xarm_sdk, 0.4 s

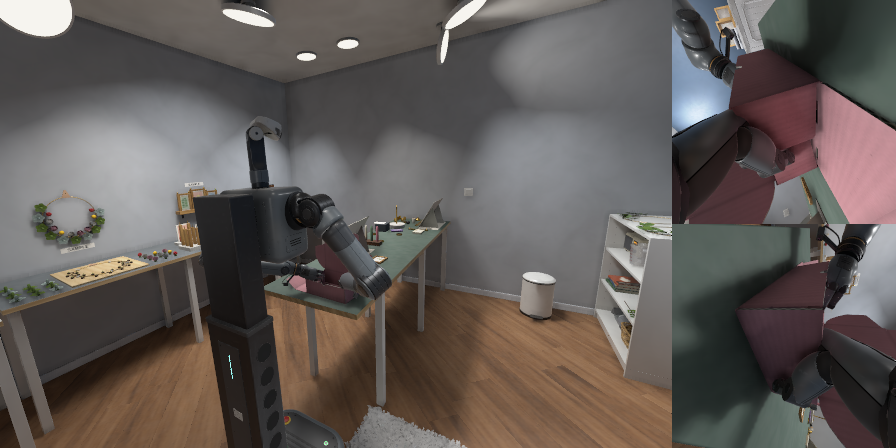R 504 -90 30, 72 -7 -69, 8 100 -2, 4, tips 18 34 122, 24 54 121, 6 56 121, -13 56 119. L 508 132 51, 90 -8 -42, 9 100 1, 0, tips 19 -40 123, 24 -54 125, 6 -51 125, -14 -43 57. Base. Camera -655 -731 649, 82 53 -20, 53 -85 -4
right.set_servo_cartesian([503.8, -89.9, 30.0, -178.4, 46.0, 176.6])
right.set_gripper_position(39)
right.move_thumb(18.1, 34.0, 122.1)
right.move_index(24.2, 54.2, 121.0)
right.move_middle(5.6, 55.7, 121.1)
right.move_ring(-13.4, 56.0, 119.0)
left.set_servo_cartesian([508.2, 131.6, 50.5, 179.3, 65.0, 173.9])
left.set_gripper_position(0)
left.move_thumb(18.9, -39.7, 122.7)
left.move_index(24.1, -53.8, 124.5)
left.move_middle(5.6, -51.3, 125.1)
left.move_ring(-13.6, -43.1, 56.8)
base.move(0.0, 0.0, 0.0)

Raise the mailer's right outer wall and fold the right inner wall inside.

right.set_servo_cartesian([506.6, -90.8, 31.3, -178.7, 44.5, 176.6])
right.set_gripper_position(0)
right.move_thumb(21.5, 68.9, 105.6)
right.move_index(23.4, 40.8, 115.5)
right.move_middle(5.6, 48.6, 119.3)
right.move_ring(-13.5, 54.5, 119.3)
left.set_servo_cartesian([510.9, 133.7, 49.7, 179.3, 65.0, 174.0])
left.move_thumb(21.5, -68.3, 108.8)
left.move_index(23.0, -38.5, 117.0)
left.move_middle(5.6, -36.4, 115.9)
left.move_ring(-13.4, -42.8, 56.7)
base.move(-0.2, 0.0, 0.1)
